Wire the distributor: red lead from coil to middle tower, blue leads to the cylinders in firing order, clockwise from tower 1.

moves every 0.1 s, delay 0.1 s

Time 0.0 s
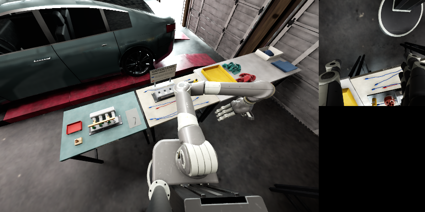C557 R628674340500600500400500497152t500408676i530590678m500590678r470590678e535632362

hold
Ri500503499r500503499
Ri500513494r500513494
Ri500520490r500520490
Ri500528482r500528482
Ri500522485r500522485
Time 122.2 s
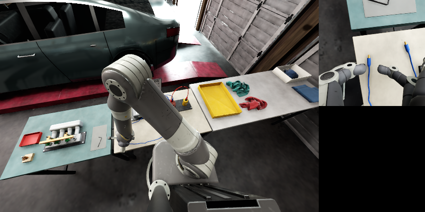C557 R430715303469595505497493600026t500474658i530625657m500524660r470622659e477554306

R500512500
R501504500500500500500
hold
hold
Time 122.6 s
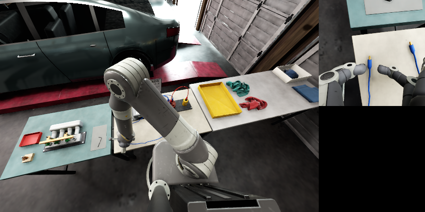C557 R429718303469595505496494600026t500474658i530625657m500524660r470622659e476557309

hold
hold
R500507500500499501500
R501515500500498501500
R501521500500497501500
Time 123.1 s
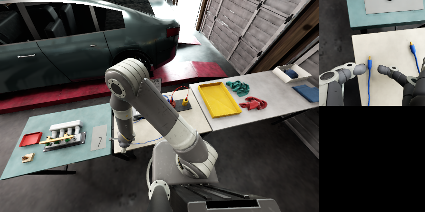C557 R430721303468595504495494600026t500474658i530625657m500524660r470622659e475560312

R500522500500497501500
R500518500
R501513500500499500500
R501510500
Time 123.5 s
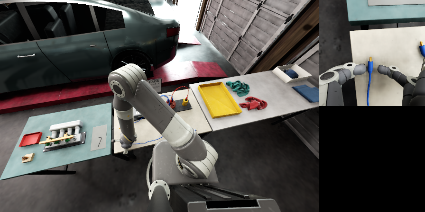C557 R430729303468595503492494599026t500474658i530625657m500524660r470622659e472568317

R500509500
R500507500
R500505501
R500505501
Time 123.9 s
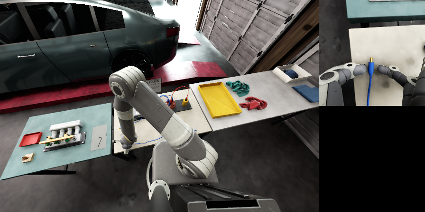C557 R429731303468595503492494599025t500475656i530625657m500524660r470622659e471571319

Rt500499502r500502498
Rt500499503
Rt500499502i500499501m500498499
Rt500501500i500496504m500493497r500499500
Rt500506498i500493506m500486493r500497503
Rt500512496i500492507m500480490r500494505
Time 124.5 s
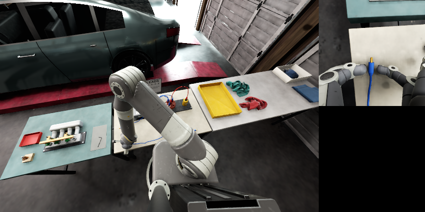C557 R429731303468595503492494599017t500476655i530622660m500517657r470621660e471571318

Rt500513495i500491507m500481490r500491507
Rt500512496i500493505m500486494
R501503500t500512496i500494504m500485493r500492506
Rt500513495i500494504m500483492
